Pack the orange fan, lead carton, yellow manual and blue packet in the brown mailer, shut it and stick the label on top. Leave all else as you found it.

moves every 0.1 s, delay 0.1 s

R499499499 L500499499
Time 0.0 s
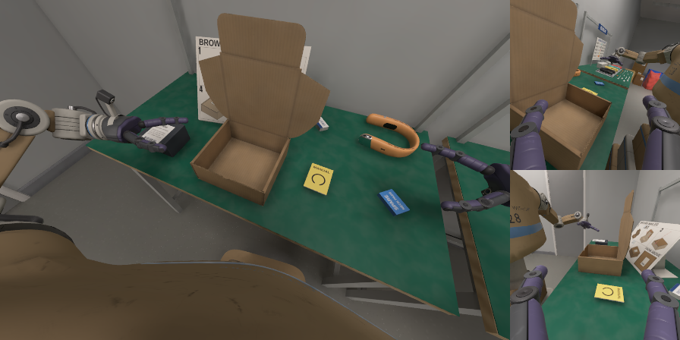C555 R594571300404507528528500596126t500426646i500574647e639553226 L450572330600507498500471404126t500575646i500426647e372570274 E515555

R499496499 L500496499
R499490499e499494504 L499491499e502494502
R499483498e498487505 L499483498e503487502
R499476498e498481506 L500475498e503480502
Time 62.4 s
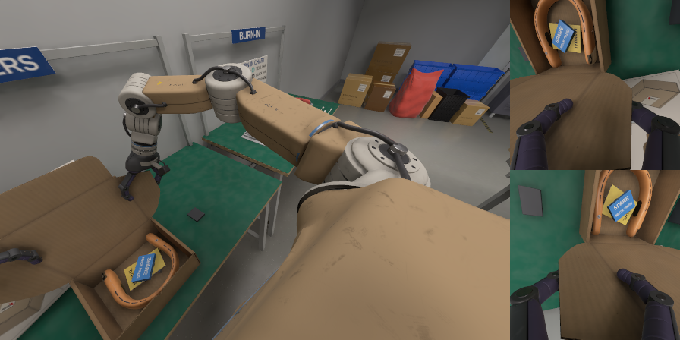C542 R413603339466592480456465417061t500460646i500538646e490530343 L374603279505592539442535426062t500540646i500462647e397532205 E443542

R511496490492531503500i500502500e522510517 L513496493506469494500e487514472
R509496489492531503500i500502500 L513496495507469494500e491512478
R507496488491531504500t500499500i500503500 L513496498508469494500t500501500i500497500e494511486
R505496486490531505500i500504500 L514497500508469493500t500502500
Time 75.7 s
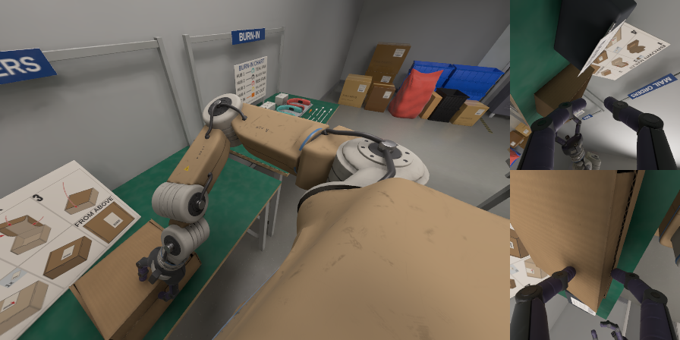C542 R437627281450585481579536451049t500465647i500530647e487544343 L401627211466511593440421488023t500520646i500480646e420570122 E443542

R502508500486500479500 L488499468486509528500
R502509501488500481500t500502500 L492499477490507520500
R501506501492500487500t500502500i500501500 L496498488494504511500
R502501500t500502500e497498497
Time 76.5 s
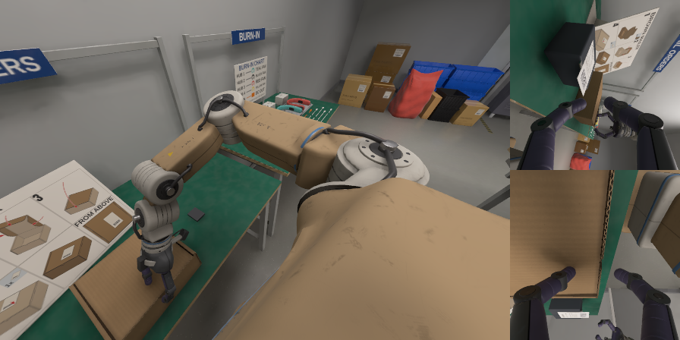C542 R438628281480590462585497448052t500465646i500534647e487542343 L395628196474520594479403514023t500520646i500480646e420559117 E443542

R486469532506486507500t500505500
R481479544508482509500i500495500
R479486548509480510500t500505500i500495500
R479487548509479510500t500505500i500495500
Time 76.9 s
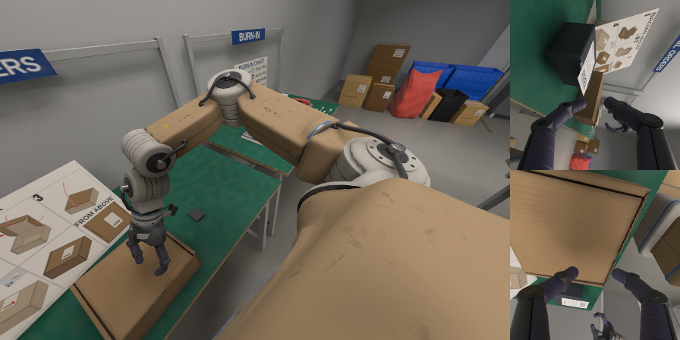C542 R432616293479592466593508464044t500470646i500530647e490532345 L395628196474520594479403514023t500520646i500480646e420560117 E443542

R480487548509479510500i500495500e501483497
R480488546509480509500t500504500i500495500e499486496
R484490537507484508500t500504500i500495500e498491496
R490493527506489506500t500504500i500495500e498495497
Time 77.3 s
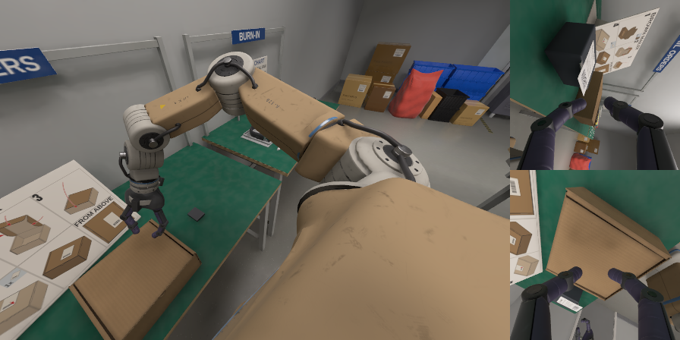C542 R423611313476592470597524494033t500475646i500525647e491525345 L395628196474520594479403514023t500520646i500480646e420559117 E443542

R495495514503494504500t500504500i500495500
R499497505t500504500i500495500
Rt500504500i500495500
Rt500504500i500495500
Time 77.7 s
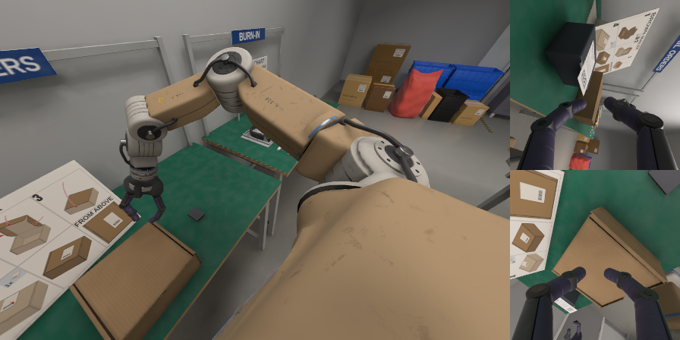C542 R419610320473592472595529506021t500481646i500519647e491524344 L395628196474520594479403514023t500520646i500480646e420560117 E443542

Rt500504500i500495500
Rt500504500i500495500
R502499501t500504500i500495500 L501498501
R501499502t500504500i500495500 L500498502
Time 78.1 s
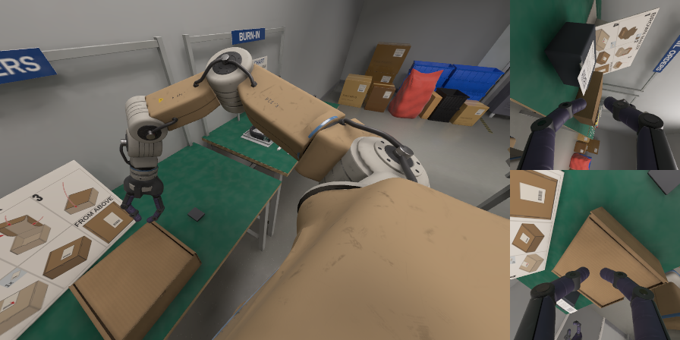C542 R419610320473592472595529506012t500485646i500514647e491524344 L395628196474520594479403514023t500520646i500480646e420560117 E443542

Rt500504500i500495500 L500498502
Rt500504500i500495500
R502499500t500504500i500494500
Rt500504500
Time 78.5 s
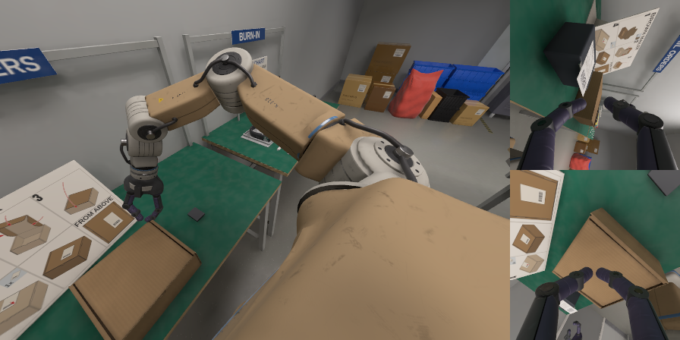C542 R419610320473592472595529505002t500490646i500508647e491524344 L395628197474520594479403514023t500520646i500480646e420560117 E443542

Rt500504500 L501500502
Rt500504498i500493496 L500505508
Rt500505498i500491496 L499511514
Rt500504498i500493497 L497517521
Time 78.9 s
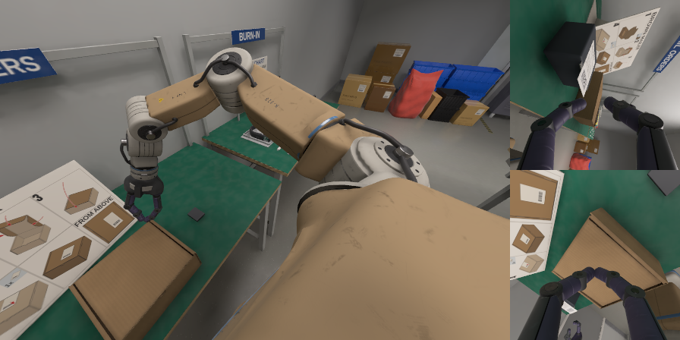C542 R419610320473592472595529506000t500492646i500506647e491524344 L395629198474520594479403514023t500520646i500480646e419561118 E443542

L496519525e493525518
L496514525500499500500
Rt500503499 L496508523t500499500
L497505519t500496499i500505499
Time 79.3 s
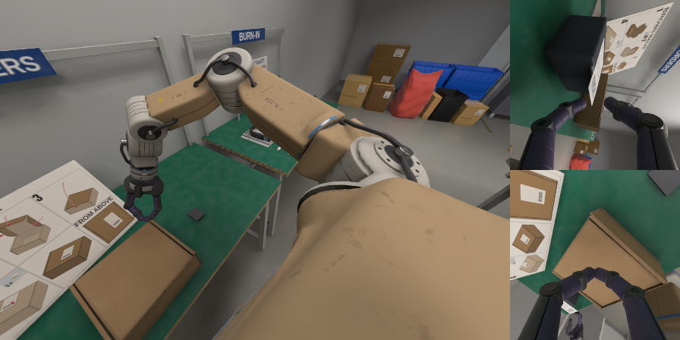C542 R419610320473592472595529506000t500492646i500505647e491524344 L393636207473519595479403514023t500520646i500480646e417570123 E443542

Ri500494498 L497502516t500499500i500500501
L498500509t500497499i500505499
Ri500495497 Lt500501500i500499500
Rt500503498i500495497 Lt500497499i500505498
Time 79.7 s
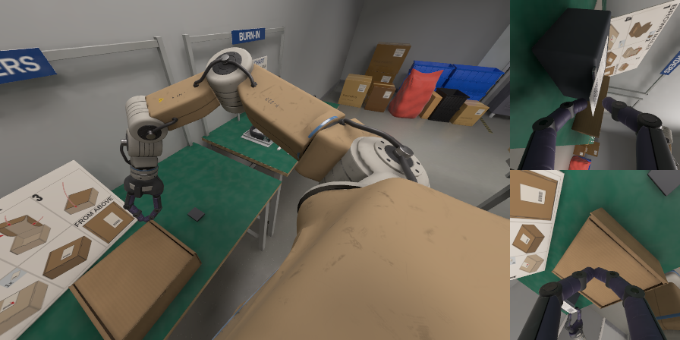C542 R419610320473592472595529506000t500492646i500505647e491524344 L391638213473519594478403514019t500518646i500482646e416573126 E443542

Lt500497501i500503501
Li500503501
Rt500502499 Lt500497501i500502501
Lt500495500i500505500
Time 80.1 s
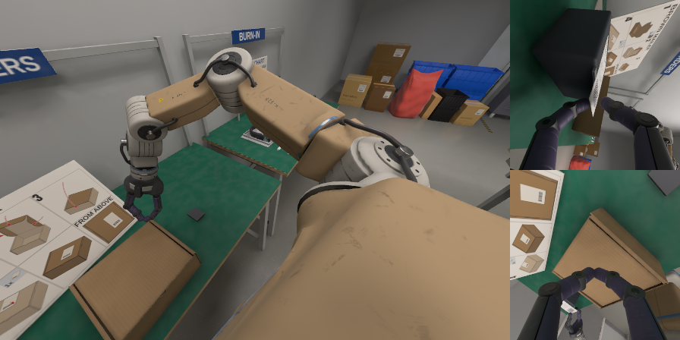C542 R419610320473592472595529506000t500492646i500505647e491524344 L391638213473520594478403514012t500515646i500486647e416572126 E443542

Ri500496498 Lt500495500i500505500
Lt500495500i500505500
Lt500495500i500505500
Lt500495500i500505500
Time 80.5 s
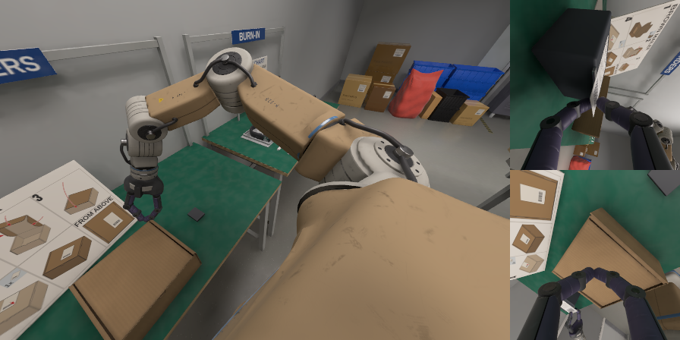C542 R419610320473592472595529506000t500492646i500505646e491524344 L391638213473520594478403514002t500509646i500491647e416572126 E443542

Lt500498499i500502499
Lt500496498i500507497
Lt500493496i500511494
Lt500492496i500513494
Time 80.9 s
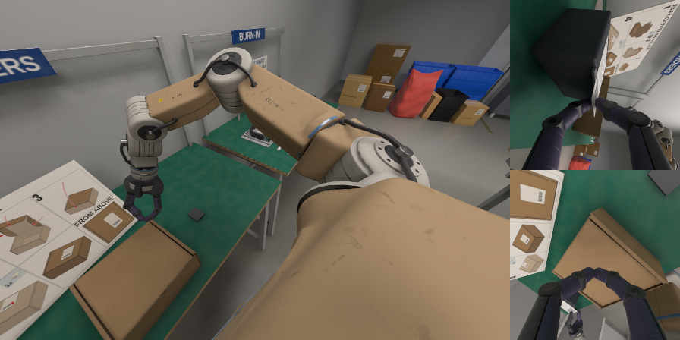C542 R419610320473592472595529506000t500492646i500505646e491524344 L391638213473520594478403514000t500507646i500493646e416572126 E443542

Lt500491496
Rt500502499 L502497500
L502491500
L504482499
